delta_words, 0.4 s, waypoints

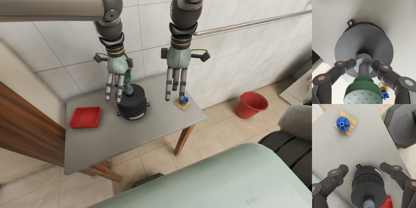R 75 330 366, 1 100 0, -12 0 -99, 54, tips 0 -36 145, 23 103 129, 0 35 146, -23 103 129. L -135 371 390, 0 100 -1, 29 1 96, 25, tips 0 22 145, 23 -103 129, 0 -21 146, -23 -103 129. Base. Camera 557, 0 79 61, 100 0 0

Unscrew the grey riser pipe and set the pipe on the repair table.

R right 0 open 1t500499500i500501500m500500500r500501500 L right 12 up 2 near 4 close 14t500492500i500501501m500508500r500500500
